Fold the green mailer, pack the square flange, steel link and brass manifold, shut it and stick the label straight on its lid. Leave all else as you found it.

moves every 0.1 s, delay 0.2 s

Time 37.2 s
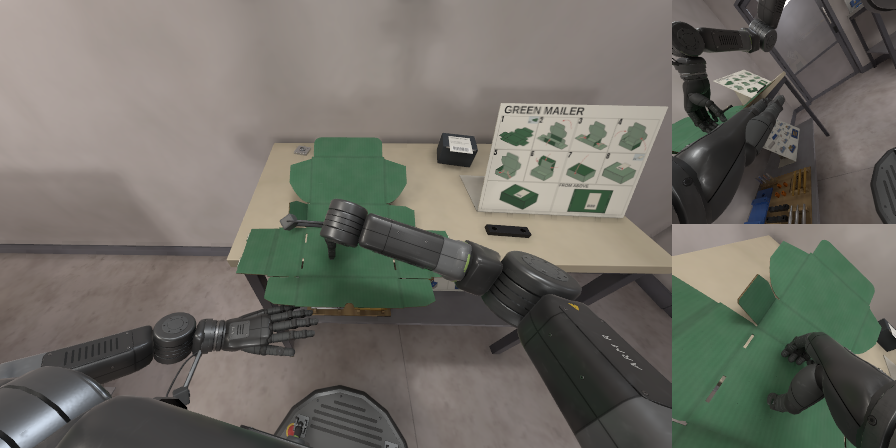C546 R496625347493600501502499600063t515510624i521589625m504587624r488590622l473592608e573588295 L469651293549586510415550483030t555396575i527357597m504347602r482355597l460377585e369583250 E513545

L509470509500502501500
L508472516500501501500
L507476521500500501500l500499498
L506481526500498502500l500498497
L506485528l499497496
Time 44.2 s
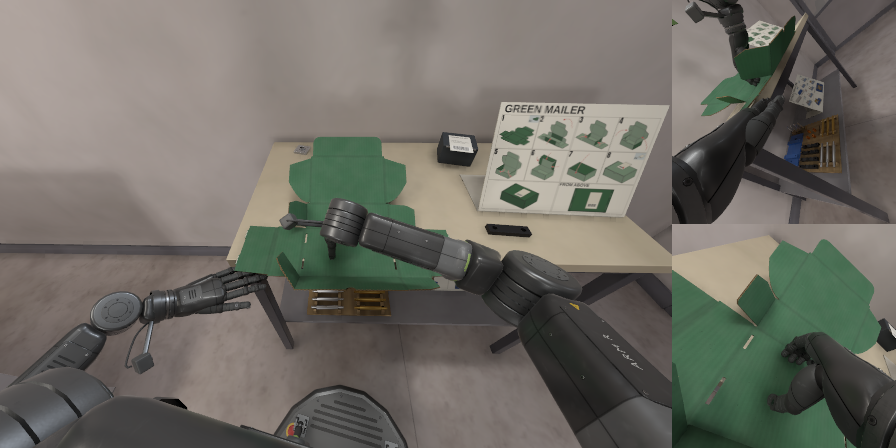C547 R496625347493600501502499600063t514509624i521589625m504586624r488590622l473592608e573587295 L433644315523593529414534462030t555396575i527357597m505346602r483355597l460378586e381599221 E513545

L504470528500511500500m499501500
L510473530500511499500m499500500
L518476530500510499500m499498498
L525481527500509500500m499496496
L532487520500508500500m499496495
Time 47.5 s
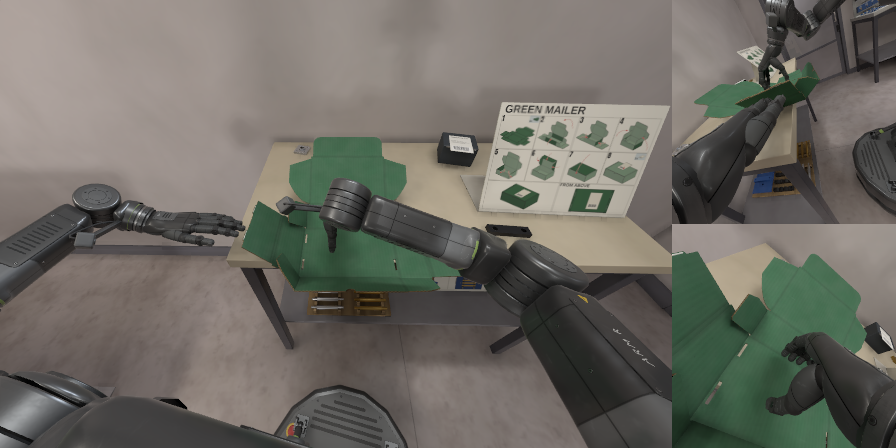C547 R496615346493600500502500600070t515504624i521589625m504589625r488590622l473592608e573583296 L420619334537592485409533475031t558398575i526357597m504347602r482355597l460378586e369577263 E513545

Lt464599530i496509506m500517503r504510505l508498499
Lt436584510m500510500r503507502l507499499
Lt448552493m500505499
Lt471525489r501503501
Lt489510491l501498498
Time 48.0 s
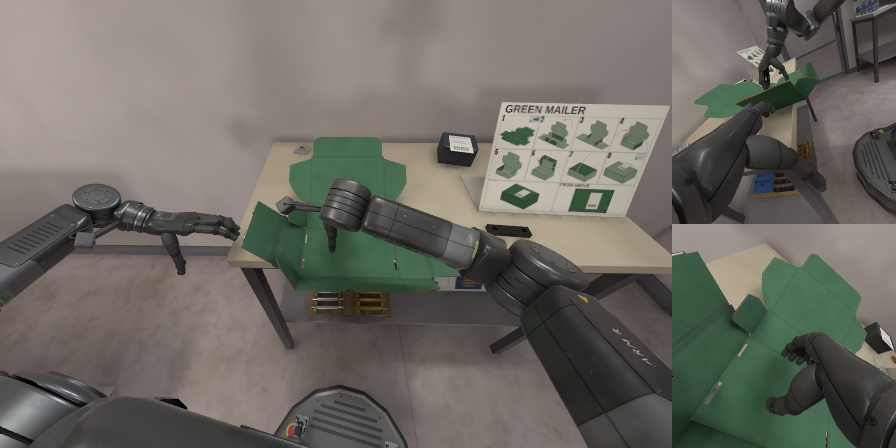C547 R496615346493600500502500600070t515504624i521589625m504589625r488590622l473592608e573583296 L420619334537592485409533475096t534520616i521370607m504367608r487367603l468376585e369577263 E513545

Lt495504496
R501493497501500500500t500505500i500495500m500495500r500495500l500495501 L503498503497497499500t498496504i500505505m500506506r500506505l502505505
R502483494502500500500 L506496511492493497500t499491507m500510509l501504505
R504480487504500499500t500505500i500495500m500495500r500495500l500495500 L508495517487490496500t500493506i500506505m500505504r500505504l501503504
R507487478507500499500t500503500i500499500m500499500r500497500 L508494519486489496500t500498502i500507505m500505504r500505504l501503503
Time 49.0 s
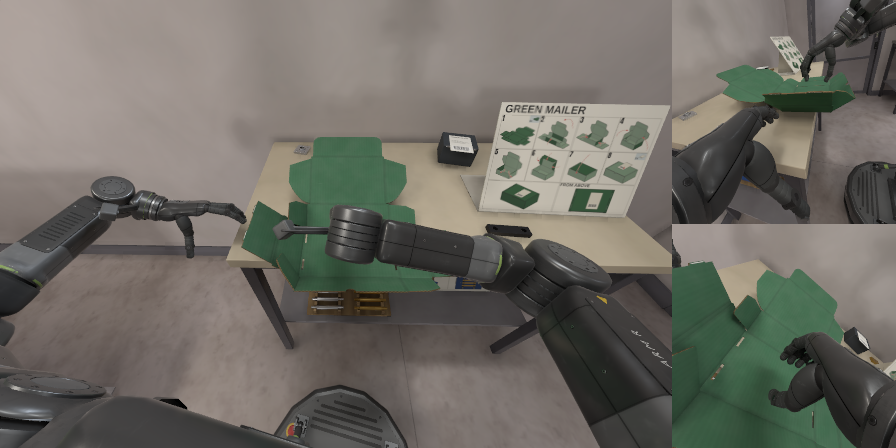C547 R500608334496599515502485599052t515515624i521581625m504582625r488583622l473585609e578581295 L426615344550581470421529447096t515528614i521380615m504380617r488379613l472382592e373581272 E513545

R509501468509499498500 L509495518486488496500t500501500i500501501m499500500
R509501468509500498500 L509495518486488496500t500499501i500499500
R509500469509500498500t500499500 L509495518486488496500
R508505472509500498500e498503499 L509495517486489496500t500499500i500499499
R507513477508500499500e499505498 L508494518486489496500
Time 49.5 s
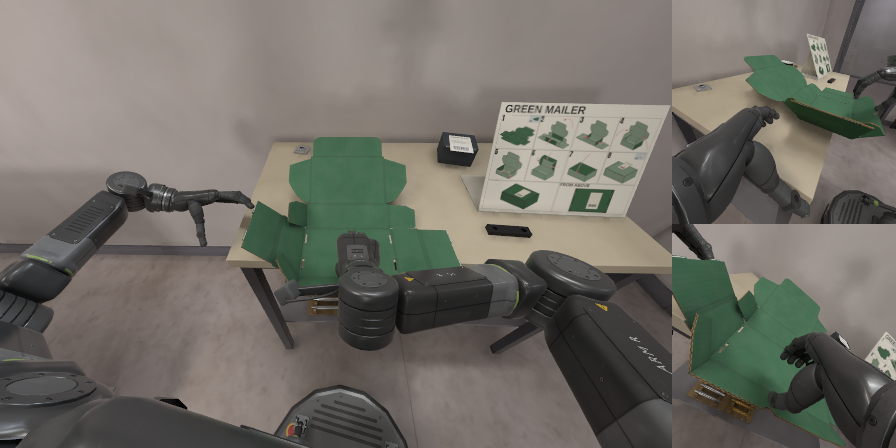C547 R504609318499595532501468595055t515512624i521582626m504583625r488583622l473585609e582585293 L430613354563568462436518425096t515527615i521381616m504380617r488379613l472383592e378586278 E513545

R505520487505500499500 L509495517486489496500
R503524497 L509495518486488496500
R501521504 L509495517486488496500
R501517506 L509495517486488496500
R501514507 L512497517486488496500e505499509
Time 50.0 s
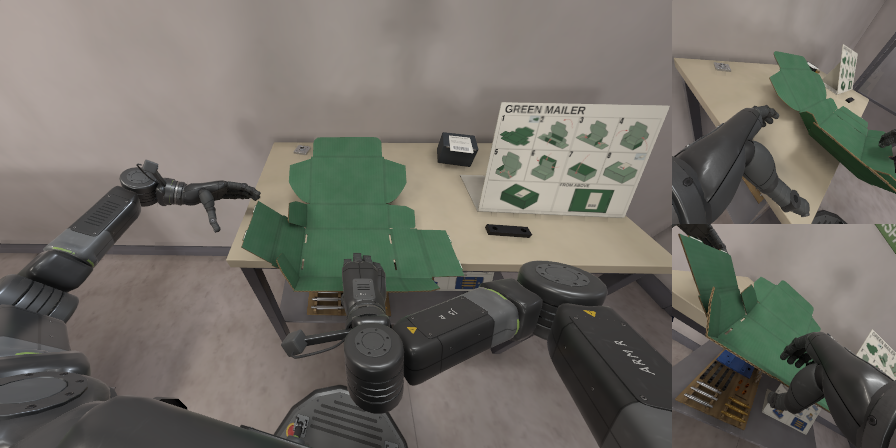C547 R507617312500591541500459591055t515512624i521582626m504583625r488583622l473585609e582589291 L435610363576552460453500412096t515526615i521380615m503380617r488379613l472383592e382588284 E513545

R501513507 L517500518486489496500
R501515508 L525508517489491496500
R501518509e502503498 L534517513494495498500
R501515507 L532518508
L518509503
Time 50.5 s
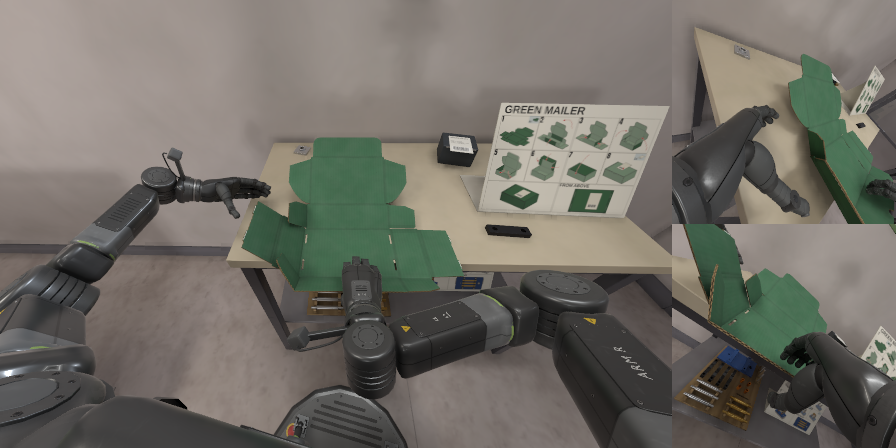C547 R507626316501591540500460591055t515512624i521582626m504583625r488583622l473585609e584592289 L444612373586537465469482407096t515526615i521380615m503380617r488379613l472383592e386589289 E513545

hold
R500499499
hold
hold
hold
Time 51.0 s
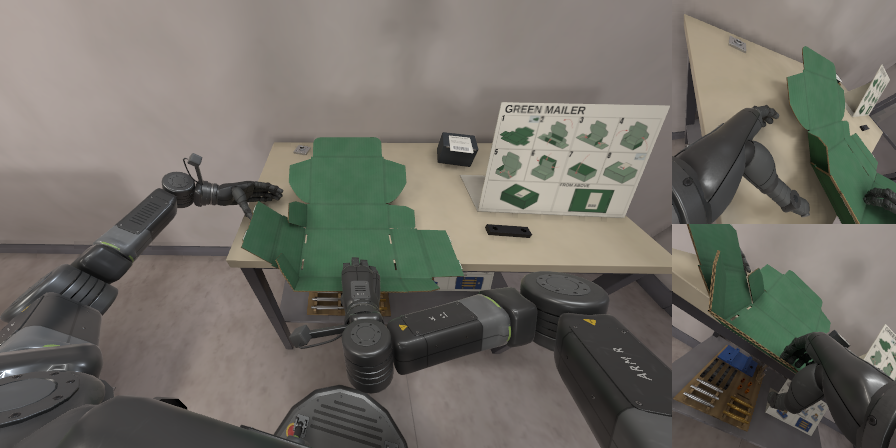C547 R506629317501591540500460591055t515512624i521582626m504583625r488583622l473585609e585592288 L450616374586537465470482406096t515526615i521380615m503380617r488379613l472383592e390593292 E513545

R501497500496500500500t500505500i500495500m500495500r500495500l500494500 L508499499
R501496502492500500500 L515499498
R501495503491500500500t500505500i500495500r500495500l500494500 L519499498
R501496503490500500500t500504500i500495500m500495500r500495500l500494500 L518499499501500500500
R501495503489500501500t500504500i500495500m500495500r500495500l500494500 L519499499
R501495503488500501500t500504500i500494500m500495500r500495500l500494500 L517499499
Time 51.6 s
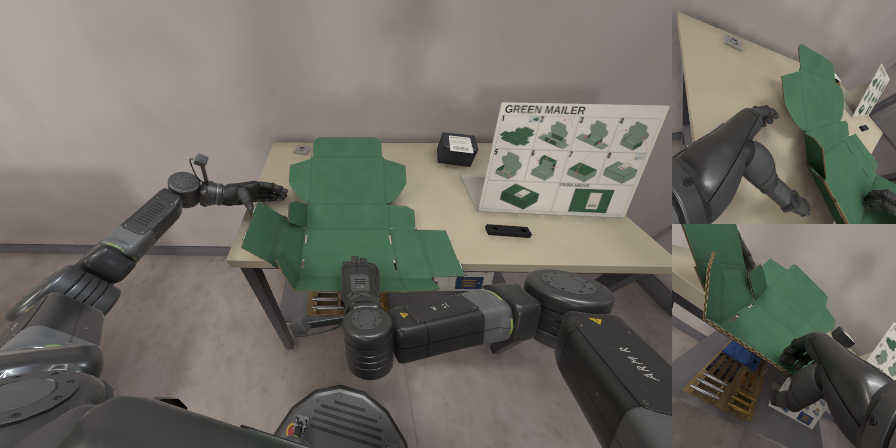C547 R506627318501595532500468595047t515516624i521577626m504579625r488578622l473579609e585591289 L455616374586537465470482406096t515526615i521380615m503380617r488379613l472383592e390594292 E513545

R501496503488500500500t500504500i500494500m500495500r500495500l500495500e500492504 L511499499
R501496504489500500500t500504500i500494500m500495500r500495500l500495500 L505498499
R501497504490500500500t500499500i500493499m500495500r500495500l500495500 L502498499
R501499504491500500500i500492499m500495500r500495500l500495500 L501498499499500500500
R501499503492500500500m500495500r500495500l500496500 L501498499
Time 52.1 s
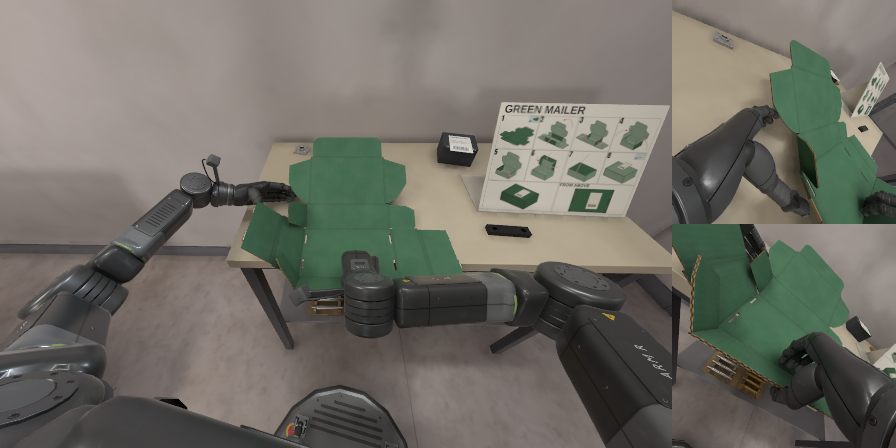C547 R506626319500599513500487599035t515521625i521572626m504571625r488570622l473570609e586588290 L461616374586537465470482406096t515526615i521380615m503380617r488379613l472383592e392595293 E513545

R501500503493500500500i500494500m500495500r500495500l500495500
R501500504493500500500i500494500m500495500r500495500l500496500 L502498499
R501500504493500500500i500494500m500495500r500495500l500496500 L502498499499499501500
R501500504492500500500i500493500m500495500r500495500l500496500
R501500504492500500500i500493499m500495500r500495500l500496500
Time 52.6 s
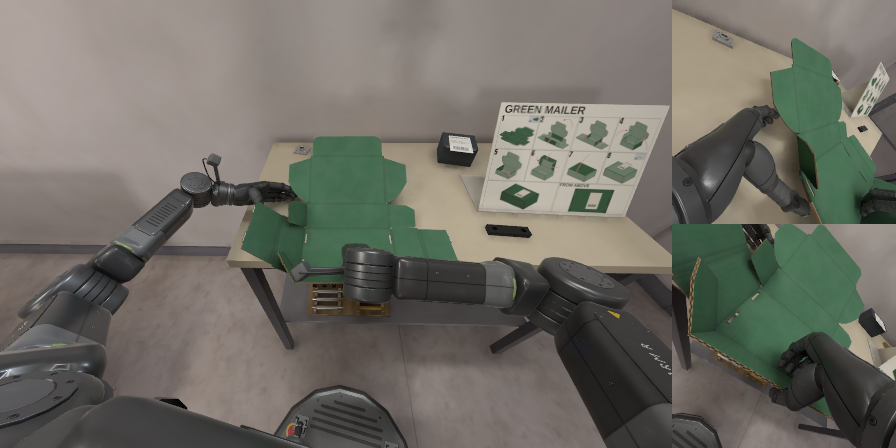C547 R506625321500600499500501600031t515518625i521565626m504563625r488562622l472562609e585586291 L462616374586537465470481407096t515526615i521380615m503380617r488379613l472383592e392595293 E513545

R501500504492500500500i500492499m500495500r500495500l500496500 L501498499
R501500504493500500500i500493500m500495500r500495500l500496500 L502498499499500500500
R501500504493500500500i500497500m499500500r500495500l500496500
R501500504493500500500t501517497i499496497m500498498r500498500l500498500
Rt502530493i499491495m500495497 L501498499
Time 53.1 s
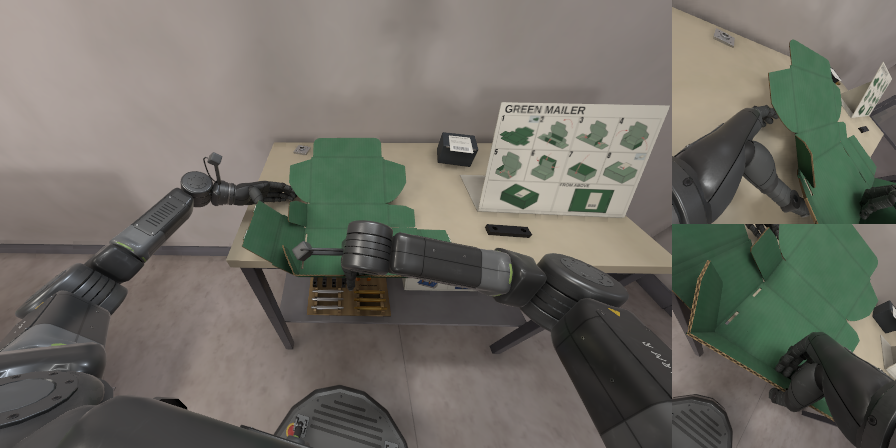C547 R507624323500599486500514599023t515517625i521556626m504556626r488554622l472556609e584585292 L462615374586537465471480407096t515526615i521380615m503380617r488379613l472383592e392594293 E513545

Rt503536488i499485492m501492496r501496498
Rt502523492i499485493m501492496r501492496
Rt501519493i498482493m501489496l500496500
R501500498499500500500
Rt501521492i498482493m500490496l501496500
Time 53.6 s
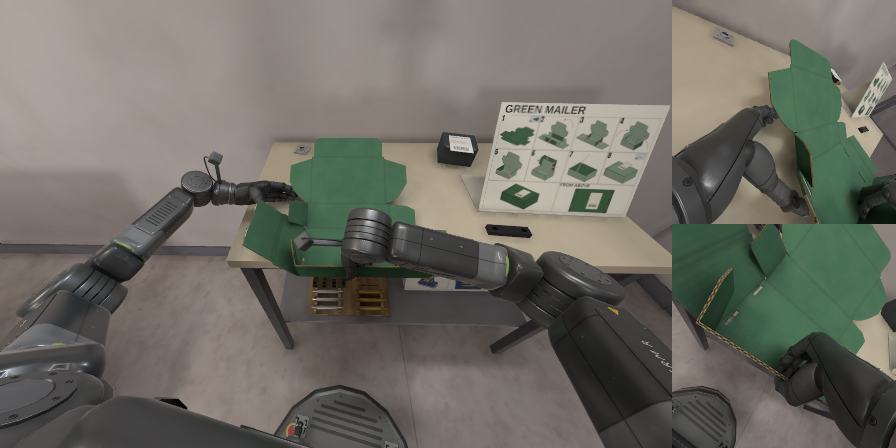C547 R507624324500598480500520598001t516537621i521552623m505553624r488551621l472554609e583585292 L462615374586537465471479407096t515526615i521380615m503380617r488379613l472383592e392594293 E513545

Rt501523491i496482492m500489496
R500500499
hold
hold
L506498498498506496500
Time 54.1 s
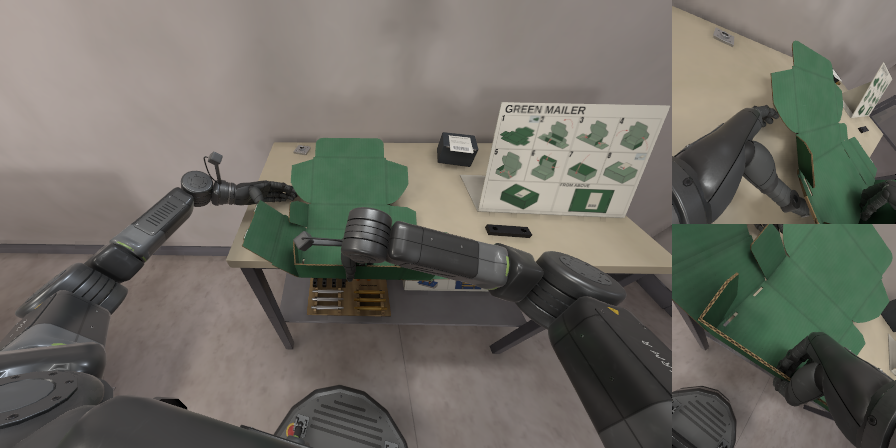C547 R507624324500598480500520598000t517534622i522548625m506549625r488547620l473549609e583585292 L462615374586537465471479407096t515526615i521380615m503380617r488379613l472383592e392594293 E513545

R501500498499501500500m499490494r500498499 L511498496496512492500
R501500498 L514498495496515490500
R501500498499501500500 L515497495496516489500
L515497495496516489500
R500500499499501500500m497489493r501498500 L515497494496514490500
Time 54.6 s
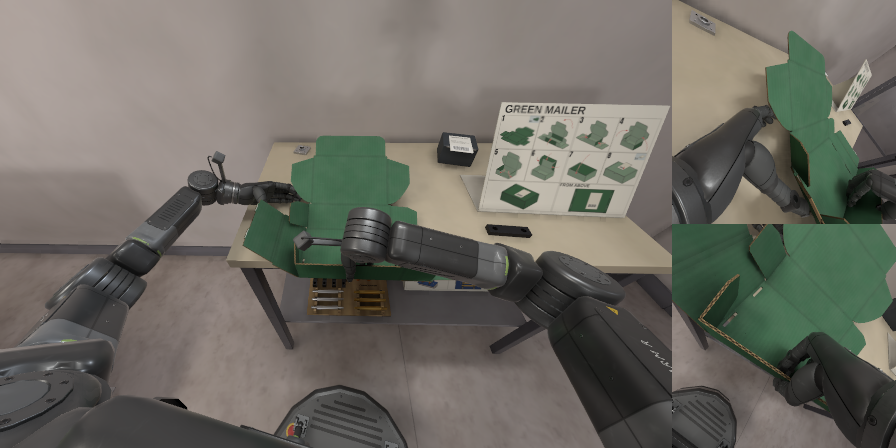C547 R507624324500598480501520598000t517534623i521548624m507549625r488547619l473549609e583585292 L465615373583527452456479412096t515526615i521380615m503380617r488379613l472383592e399597298 E513545

R500500501 L514494494495506494500
R501500504 L513490495494496497500t501500500i501501500
R501500507 L512488495493489500500e479505483
R500500509498500500500e498495503 L512487495493486501500i500501501
R500499510 L512488496495487501500i500500501
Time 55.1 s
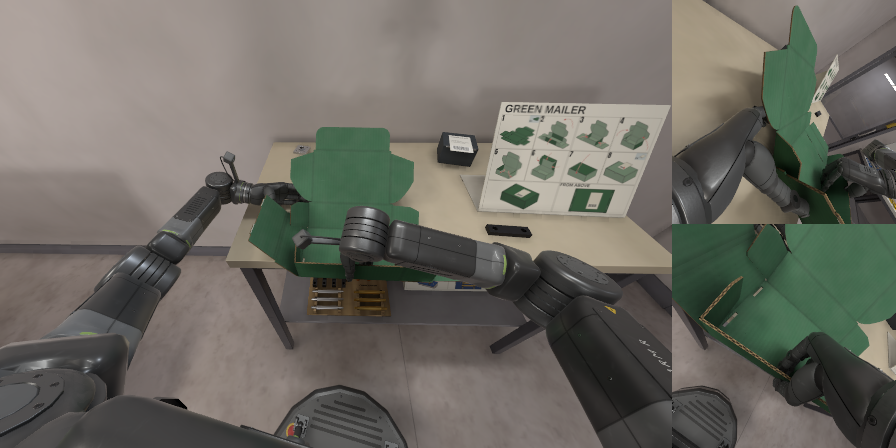C547 R506624325500598479502521598000t516534623i521547624m508548624r489546620l473549609e582585292 L472612370578511438441479422096t515526615i521380615m503380617r488379613l472383592e408599304 E513545

R501499512498500501500m497489493 L511489498497490499500
R501500512498500501500 L511491499499493498500
R501500512497500500500 L511493498501495498500
R501499514496500500500 L511493496502494499500
R501499515496500500500 L510493492502493499500i500501500
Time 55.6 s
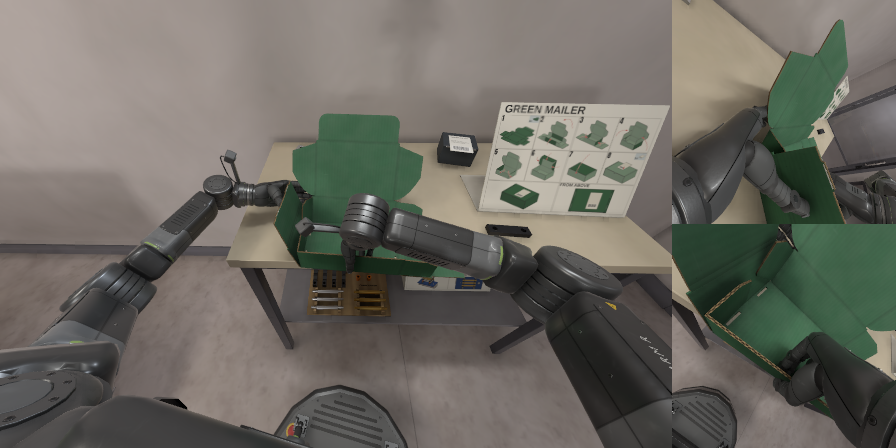C547 R507624330500597476502524597000t516534623i521547624m506547624r489545620l473549609e582583293 L478606370588506454457473414096t515526615i521380616m503380617r488379613l472383592e400600297 E513545

R501500514495500501500 L510494488503491499500
R500500511495500501500 L511495485505490500500
R501500506 L511498486506488501500
R501501502498500500500 L510501489507486503500
R501502500t502526490m499492495r499501500 L511505493507485506500
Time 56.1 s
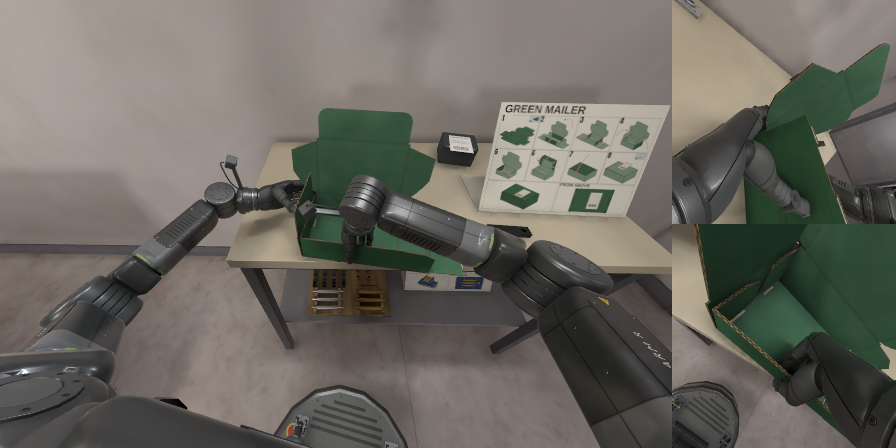C547 R507624337499595469502531595000t516533623i521547624m506546623r489545619l473549609e578582295 L483604367594506467469478408096t516526615i521380615m503380617r488379613l472383592e395601290 E513545

R500502500 L512507496508486507500
R500502500500500500500 L510508497509489507500t497500500i500502501
L508507498509492506500t496500501e490481505
Rt501527489m498491494 L506507499508494506500e492481506
L504506499507495505500t496500501i500502502e495487505
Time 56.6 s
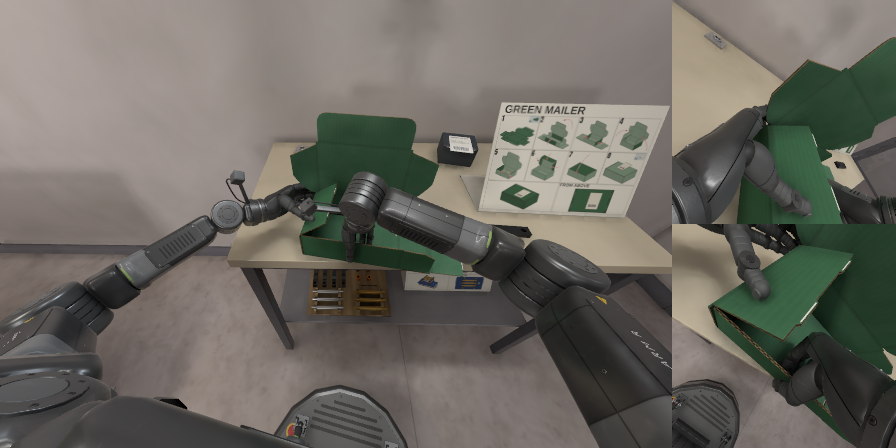C547 R507625338500595468502532595000t516533623i521547624m507546623r488546619l473549609e578582295 L487606366598517491493489401096t518527614i521379615m503380617r488380613l472383592e388597286 E513545

Lt495499501e498494502
Rm499493496 Lt494498501i500503502
Lt496498500
Lt496498500
Lt493498500
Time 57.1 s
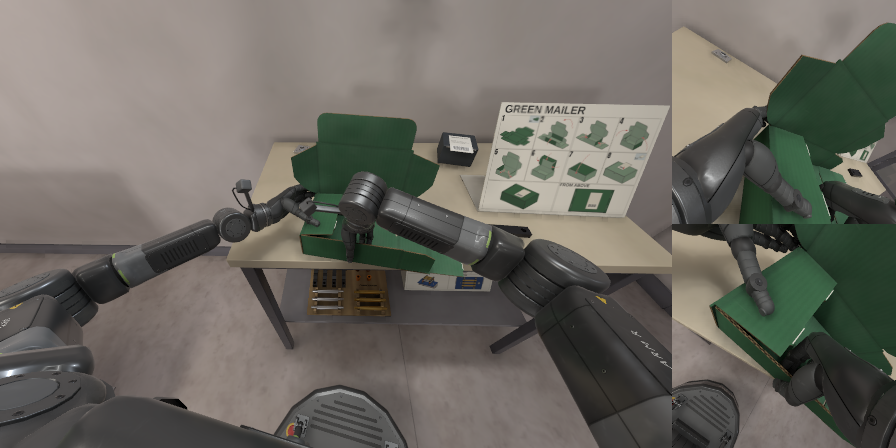C547 R507625338500595468502532595000t516533623i521547624m506545622r488546619l473549609e578582295 L488608366597523499500497400096t517528615i521380616m503380617r488380613l472383592e386591288 E513545

Lt493498500
Rt501522492i498488494m499494496
R500501499t500509498i499495498m499498499 Li501501500
R500500499t500499500i500501500m500501500 Lt493498500
Ri500501500r500502500l500502500 L502502499
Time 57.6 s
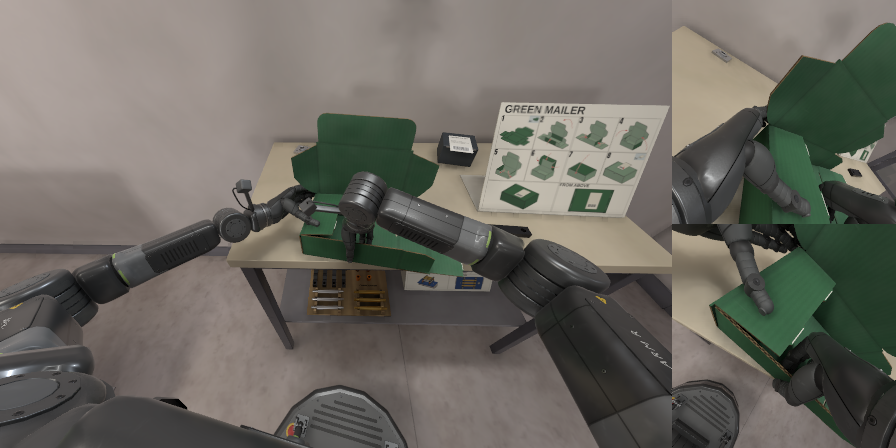C547 R507625338500595468502532595000t516532623i521547624m507546623r488546619l473549609e578582295 L488608366597523499500497400096t516526614i520381616m503380617r488380613l472383592e385591288 E513545

R501498498t500499499i500502499m501502500r500503500l500503500
R503490495505504501500t500498500i500502500m501503501r500503500l500503500 L502502499
R507481493510508501500t500495500i500507500m501507501r499507501l500505500
R509473491514510502500t499491501i501518501m500513502r499517501l499514500 Lt494500501
R509468490515510503500t499487501i500527501m499521503r500520502l499519501 Li501500501
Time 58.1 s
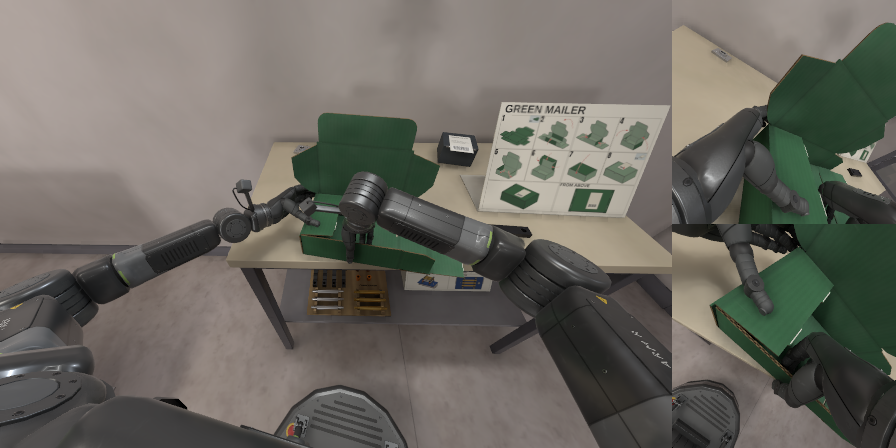C547 R507624337499595470504530595004t516530623i521550624m507548623r488549619l473551609e579581295 L488608366597523499500496400096t515525615i521381615m503380617r488380613l472383592e386591288 E513545

R507462493513509505500t499489501i500516501m498519502l500519500e513488499 Lt494500500
R503458498510506507500t500494500i499508500m497514500r501511501l500511500e509485501
R493465511508504509500t500499500r500508500l501507499e500490503 Lt493499500
R482478523507504511500t500502500r500505500e490497505 Lt494499500
R476489532507504511500
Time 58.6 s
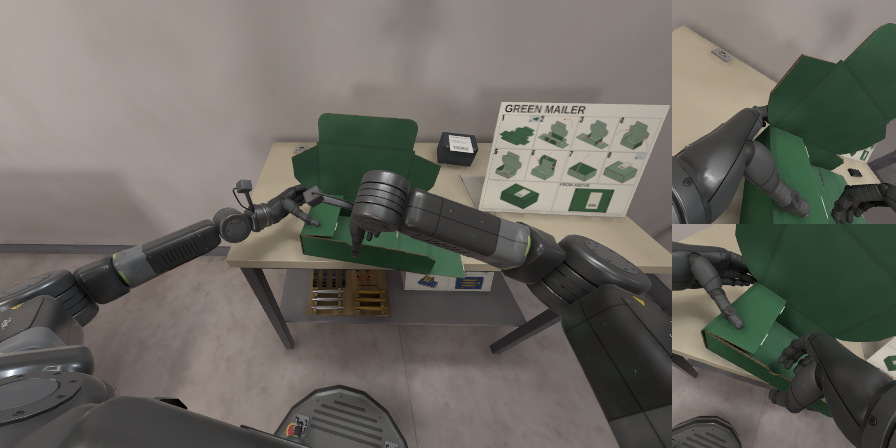C547 R510606335488599494518509598043t515516624i522574625m505573626r488571622l472574609e586577294 L488608366597523499500497400096t515527615i522380616m503380617r488380613l472383592e385591288 E513545

R475496533507504511500l500501500 Lt494498500
R479502528506504509500 Li500502500
R484506520504503507500
R492512510 Li499501500
R498515503
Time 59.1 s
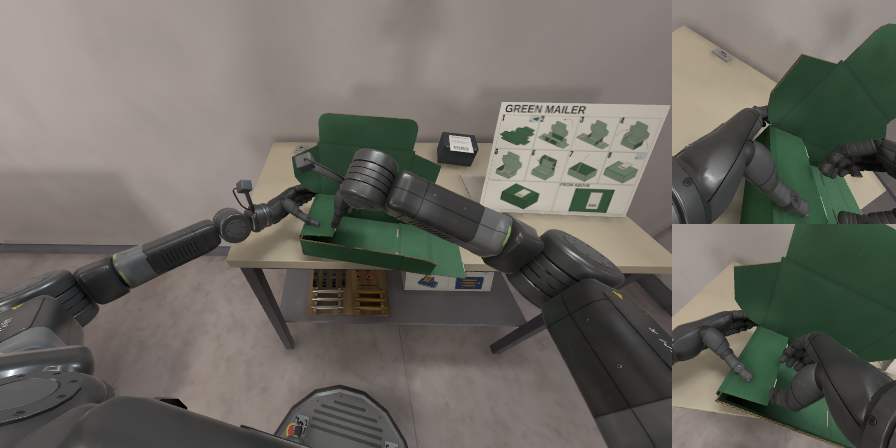C547 R498601350470595506524501597043t515517624i521575625m504576625r488576622l473578609e578578296 L488608366597523499500497400096t515526615i522381616m503380617r488380613l472383592e386591288 E513545

R501511500
R502505499
L501500498501500501500
Lt497500501
hold
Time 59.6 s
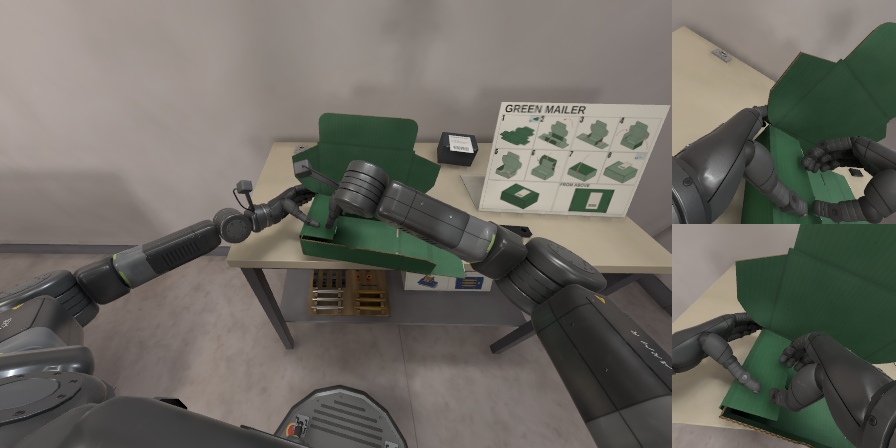C547 R496606354467594508525500597043t515518624i521575625m504575625r488576622l473578609e577581296 L488608366597523499500497400096t513526615i521381615m503380617r488380613l472383592e386591288 E513545

Rm499501501 Lt498500500i501500501
Lt496499500
Rm499502501
Lt498500500
R501500499 L502500499501501501500t498500499i501502501
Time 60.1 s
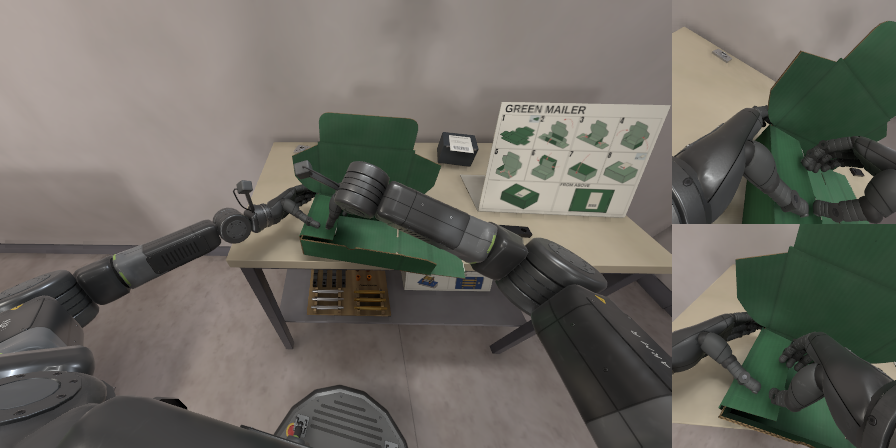C547 R496606353468594508525500597043t515518624i521575625m504575625r488576622l473578609e577581296 L488609366597524499500497400096t513526615i521379615m503380617r488380613l472383592e386591288 E513545

R501501499 L502499501501503501500e501496505
R501502499m500502500 L502496503502505500500t498500499e502495506
R501503499 L503494504503506500500e505502505
R501503500 L503493505503506500500e508512501
R501503499 L500493505503506500500i500501500e510518498
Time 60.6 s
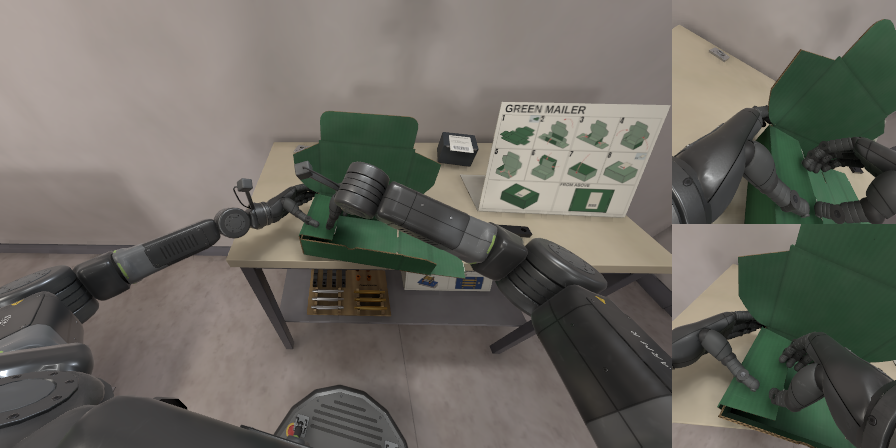C547 R496607354468594508525500597043t515518624i521575625m504576625r488576622l473578609e577582296 L488609367597524496497497400096t515526614i522380616m503380617r488380613l472383592e386589289 E513545

R501504499 L492491508506506502500
R501506499501501501500 L485491510509506503500
R500507500 L480492509510504504500t502500501
R500507500500500500500 L479495508510501505500
R499507501 L483503508508500504500i500499500
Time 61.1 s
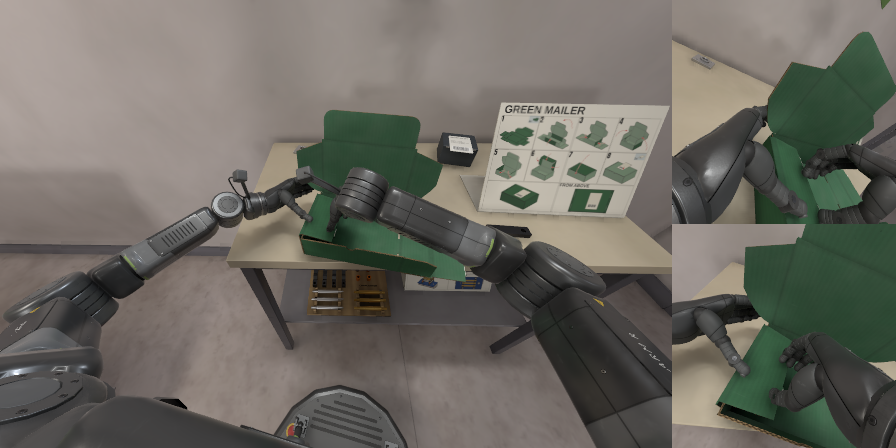C547 R496609354467594509526500597043t515518624i521575625m504576625r488576622l473578609e577583295 L485606371595527488486505401096t512526614i521381616m503380617r488380613l472383592e390596289 E513545

R498507501m500499500 L488512509506500503500t501500500
R498507501t499502500 L496520507
R498507501 L503521505
R498508501i500501500 L511519501
R498507500 L516514499
